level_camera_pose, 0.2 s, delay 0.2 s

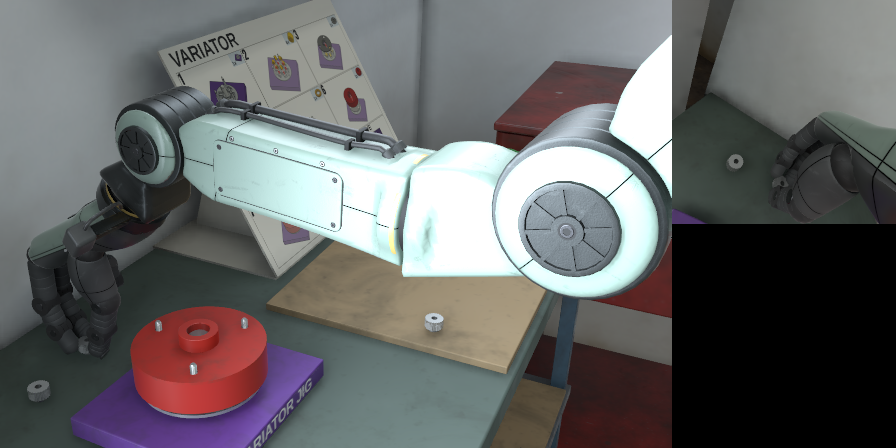R -252 444 666, 0 100 0, -84 0 54, 10, tips 20 42 149, 31 70 150, 8 72 150, -13 49 70. Camera 1278, 0 43 90, 100 0 0
R437611416500600500416500554010t500500500i500500500m500500500r500500500

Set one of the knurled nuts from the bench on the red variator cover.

R437599416500600500405500530000t501515495i499493498m500491496r500502498
